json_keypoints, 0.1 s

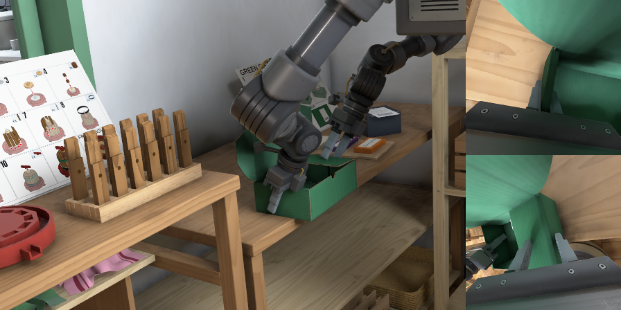R 440 -74 818, 34 40 -85, 0 -91 -42, 47. L 469 153 753, 43 1 -90, 2 -100 0, 9. Base. Camera -420 1337 1331, 62 -73 -28, -78 -62 -10
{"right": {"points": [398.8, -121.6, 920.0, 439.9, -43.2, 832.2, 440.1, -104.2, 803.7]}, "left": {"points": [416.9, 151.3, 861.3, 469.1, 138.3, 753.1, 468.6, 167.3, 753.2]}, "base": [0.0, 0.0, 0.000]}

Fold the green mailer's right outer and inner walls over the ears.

{"right": {"points": [404.0, -99.2, 917.0, 446.1, -37.4, 817.3, 445.9, -102.3, 799.7]}, "left": {"points": [415.5, 151.7, 859.3, 468.1, 141.6, 751.4, 468.1, 161.6, 751.4]}, "base": [-0.1, 0.0, 0.000]}
